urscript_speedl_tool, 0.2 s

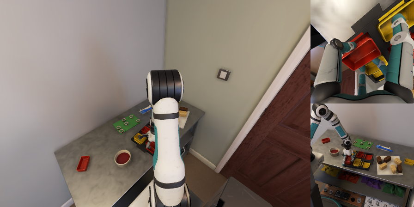R -17 796 533, -10 99 7, 60 1 80, 58, tips 0 -37 147, 97 -31 141, 21 30 147, -21 30 147, -98 -32 141. Base. Camera 866, 0 62 78, 100 0 0

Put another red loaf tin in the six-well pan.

speedl(in_tool([0.000, 0.001, 0.005, 0.00, 0.00, 0.00]), a=5)
rq_move(185)
set_thumb([0.000, 0.000, 0.000])
set_index([0.000, 0.000, 0.000])
set_middle([0.000, 0.000, 0.000])
set_ring([0.000, 0.000, 0.000])
set_little([0.000, 0.000, 0.000])
set_base([0.000, 0.000, 0.00])
